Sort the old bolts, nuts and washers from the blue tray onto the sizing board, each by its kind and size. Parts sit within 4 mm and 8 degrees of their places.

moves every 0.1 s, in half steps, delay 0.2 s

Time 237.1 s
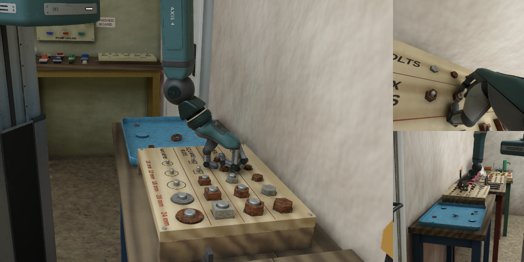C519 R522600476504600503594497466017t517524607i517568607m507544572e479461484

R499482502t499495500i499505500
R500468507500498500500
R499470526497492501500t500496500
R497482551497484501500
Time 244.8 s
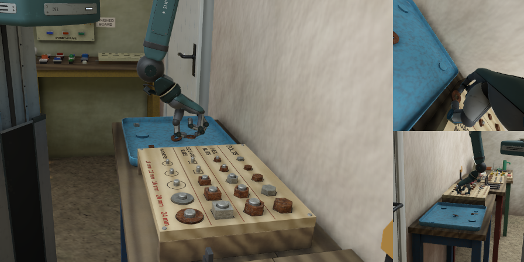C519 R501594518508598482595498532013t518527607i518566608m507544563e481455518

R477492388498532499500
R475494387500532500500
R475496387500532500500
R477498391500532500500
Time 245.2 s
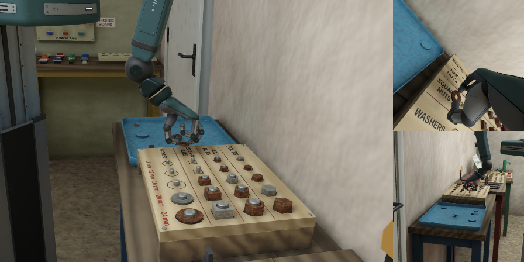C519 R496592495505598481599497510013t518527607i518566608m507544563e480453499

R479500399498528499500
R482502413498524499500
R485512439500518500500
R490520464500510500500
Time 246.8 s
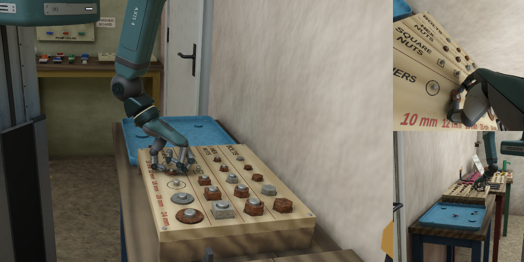C519 R490599467499598480598497481013t518527607i518566608m507544563e474460473

hold
Rt499502499i500496498
Rt500501500i500499500
Rt500499500i500501500
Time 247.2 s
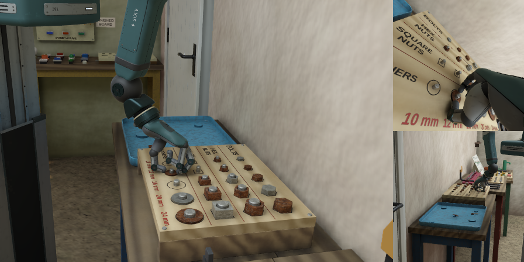C519 R490599467499598480598497481013t517527607i518566608m507545563e474461473

Rt500496501i500503500
Rt500494500i500506500
Rt499495500i499506500m500499505
Rt499497499m500499506
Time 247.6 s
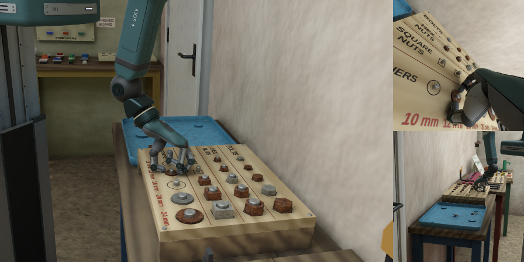C519 R490599467499598480598497481017t517524607i517568608m507545563e474461473

Rt499500499m500500506
Rm499500506
Ri500500499m499500505
hold
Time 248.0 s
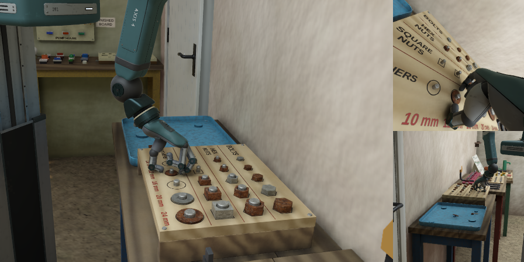C519 R490599467499598480598497481022t516521606i517573608m507544569e474461473

Rm500500502
hold
R500498500
R499486502
R497474508
R491476528503498499500
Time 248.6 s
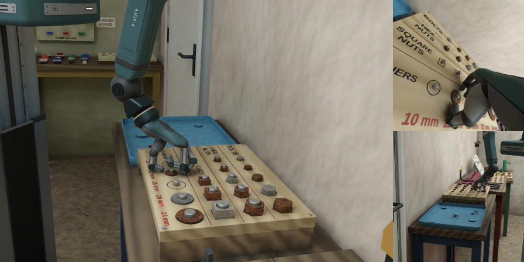C519 R490599467499598480598497481022t516521606i517572607m506544574e474461473

R486488549506496499500
R478498572508494498500
R474500589509490497500
R472500599511488498500
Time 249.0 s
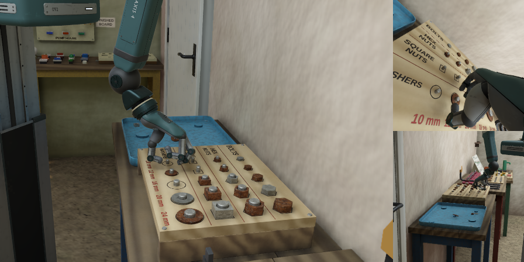C519 R488595472500598482598497483022t516521606i517572607m506544574e475457476

R473500605513486499500
R472500606512482501500
R471502608512480501500
R471504608512480501500
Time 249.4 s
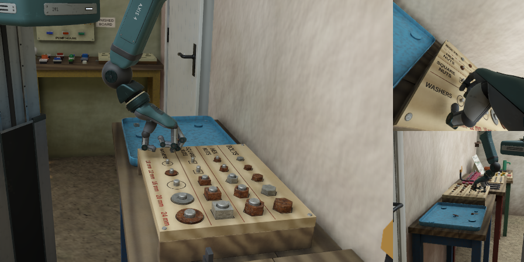C519 R482595492503599490600496491022t516521606i517572607m506544574e480460490

R472506606513478502500
R472512606512478503500
R470518605512476503500
R471526604512476503500
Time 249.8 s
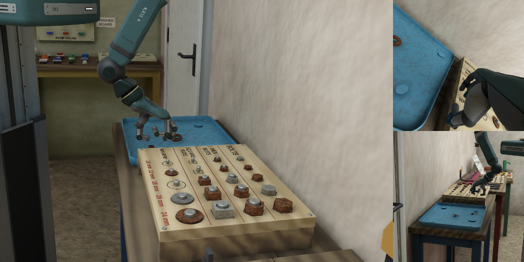C519 R476596515503600498600497506022t516521606i517572607m506544574e482463511

R472534602512476503500
R474540591509480504500
R478544575507482504500
R485546548505490503500
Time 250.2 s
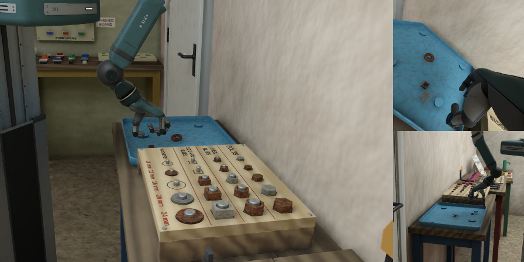C519 R469601536500600506597499523022t516521606i517572607m506544574e479469534

R494542523504496501500
R497526508
hold
hold
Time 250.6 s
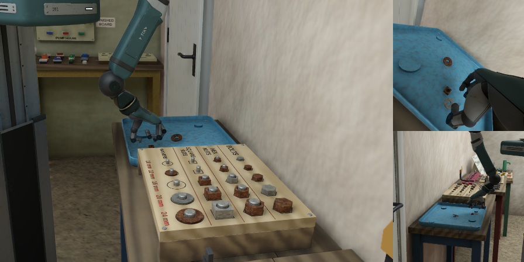C519 R466611547497599510595500531022t516521606i517572607m506544574e474478545

hold
R500504500496494499500
R500510500494490498500t500503500i500498500m500500499
R498516499494490498500t500501500i500500501m500500501
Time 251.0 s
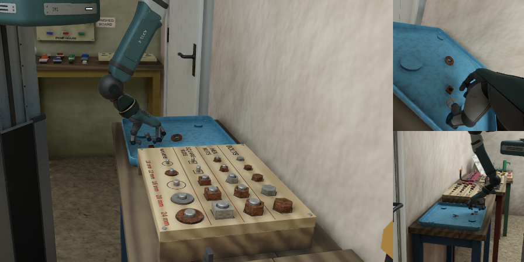C519 R466612548497599510595500531022t516521606i517572607m506544574e474479546

R498520499494492498500t500503499i500497499m500500499
R498522499t500499500i500499500m500500501
R498520499498498499500t500502500i500497499m500500499
R500512500t501500501i500500501m500500501
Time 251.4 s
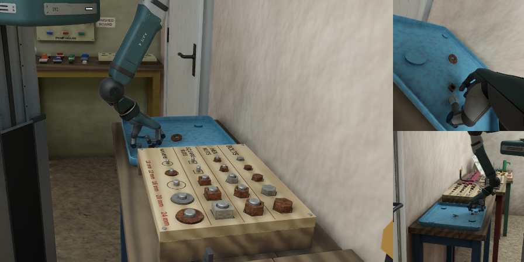C519 R466615547498600505593500537019t516523606i517571608m506544574e473482546

R500504500
hold
Rt500499500i500501500
Rt500505500i500495500
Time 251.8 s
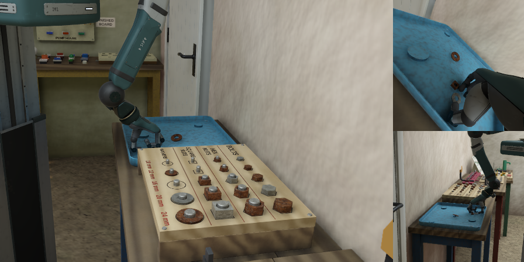C519 R465618547498600505592500538018t517524607i517570608m506544574e473484546

hold
hold
Ri500495500
Ri500495500
Rt501502500i501495500
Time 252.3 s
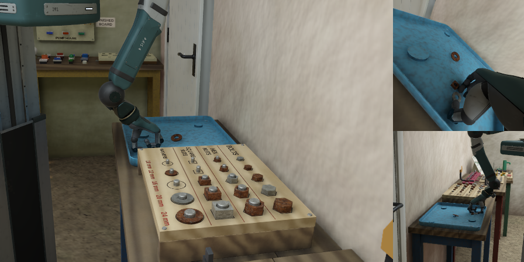C519 R465618547498600505592500538011t517528607i517565608m506544575e473484546

Rt500499499i500499499
Rt500502498i500498498m500500498
Rt500503498i500497498m500500497
R500494500t500503499m500500497
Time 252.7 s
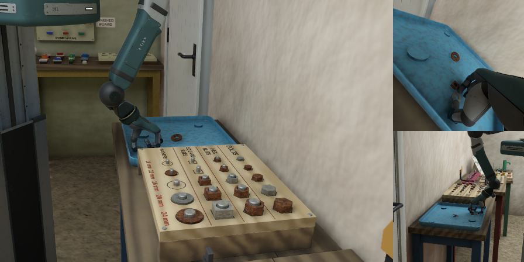C519 R465618547498600505592500538010t517528607i518563608m506544574e473484546

R500486500t500501499i500497499m500500497
R500478500m500500497
R500472500m500500497
R500466500
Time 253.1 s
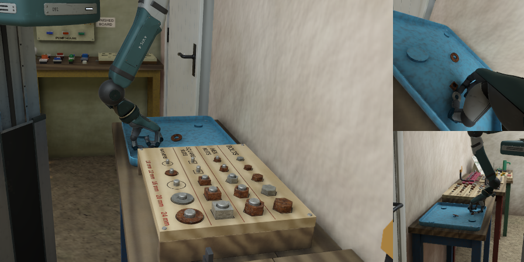C519 R465616547498600505592500538010t517529606i518563608m506544571e473483546

R500466500
R500478500
hold
hold
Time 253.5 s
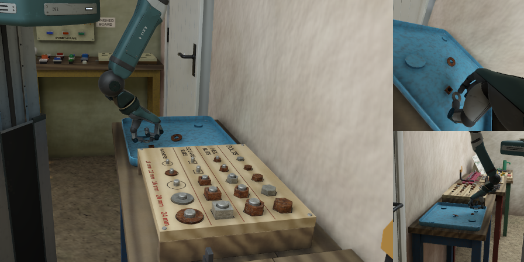C519 R466609547498600505592500538010t517529606i518563608m506544568e474477546

hold
R504494483500506500500
R510486463500514500500
R517478439500522500500
R524472422498528499500
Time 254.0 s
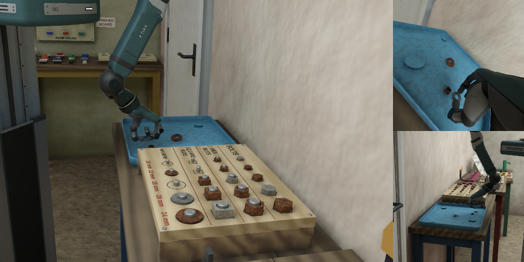C519 R466608546498600505593500537010t517529606i518563608m506544568e474475545

R526468411498532499500
R529466404499534497500
R531466400499536497500
R529466399498536499500t500502500i501496499m500500499
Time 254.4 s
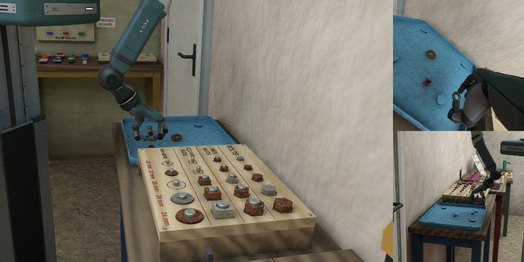C519 R470603531499600505598500518010t517529606i518563608m506544568e480471529

R529470396498534499500t500502499m500500498
R529472396498532499500t500503499i501495498m500500497
R529478396498532499500
R531484398498530499500m500501498
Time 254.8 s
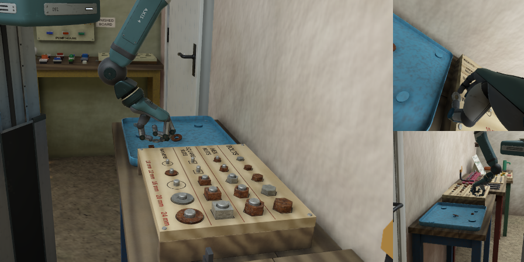C519 R477596511502600504600498492010t517529607i518563608m506544567e482463506

R528492405497524501500m500501498
R522500418497520501500
R514510444498514499500
R507520468498508499500t500501499i500497499m500500501
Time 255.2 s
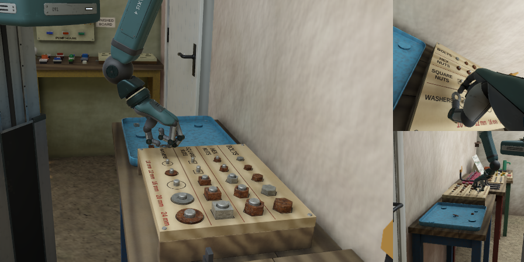C519 R484592490503600503596498471010t517529607i518563608m506545564e479456487

R503516485m500499502
Rm500499503
hold
hold
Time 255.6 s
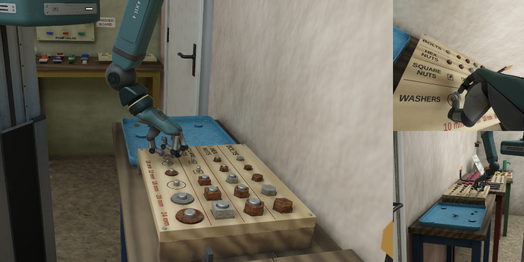C519 R486595482503600502593497464010t517529607i518563608m506544565e477458481

R502500501497496501500
R503502499493492503500
R503504499492488504500
R502506501492488504500m500500501
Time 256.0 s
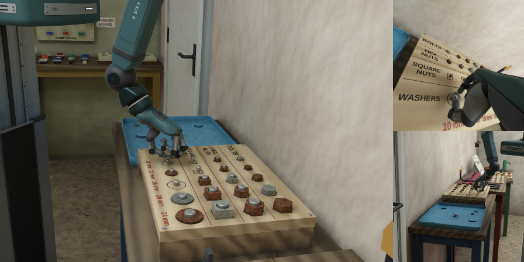C519 R486595482503600501594497465009t517529607i518563608m506544567e477458481

R502510501
R500512500497496501500
R500516500
R500518500
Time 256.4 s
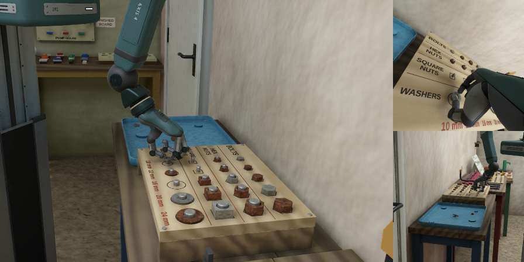C519 R487597482501600496596498472009t517529607i518563608m506544567e478459481

hold
hold
R500500500
hold
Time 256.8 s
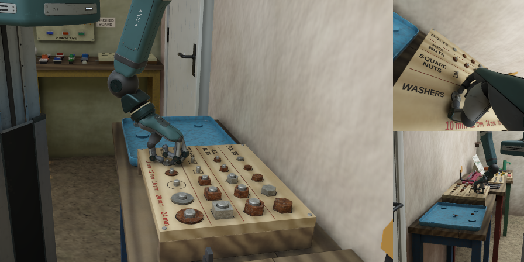C519 R487600482501600495596498473009t517529607i518563608m506544567e478462481

Ri500498499
Ri500499500
Rt500499500i500501500
Rt500496500i500503500
Rt499494500i499506500
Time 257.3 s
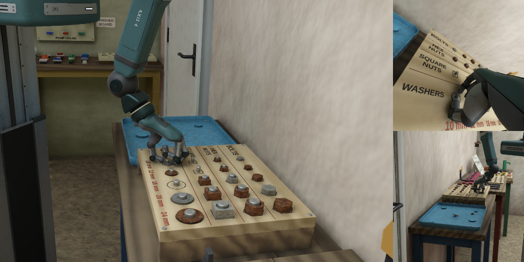C519 R487600482501600495596498473009t517529607i518563608m506544567e478462481

Ri499507500m500500503
Rt500498500m500500505
Rm500500505
hold
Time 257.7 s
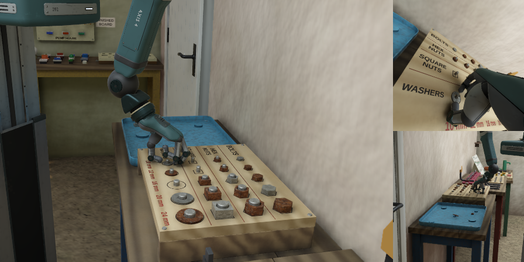C519 R487600482501600495596498473017t517524607i517568608m506544568e478462481

Ri500500499m500500502
hold
Rm500500501
hold
R500498500
R498484503
R496472509500498500500
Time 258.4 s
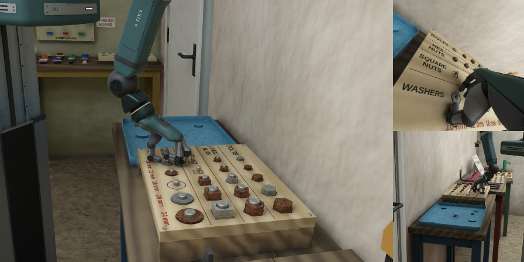C519 R487600482501600495596498473019t517523607i517570607m506544574e478462481

R493478529502494501500
R488490550503490499500
R483496575506484499500
R479500595506480499500
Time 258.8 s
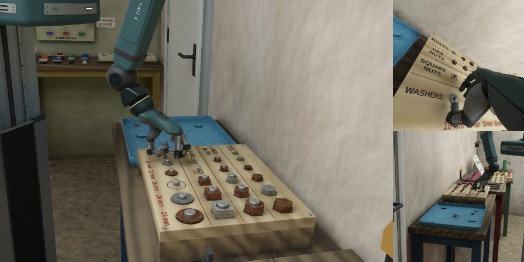C519 R486596485501600496597498475019t517523607i517571607m506544574e478458484

R477502605507476500500
R475506609507474500500
R474512610507472500500
R475516609507470500500
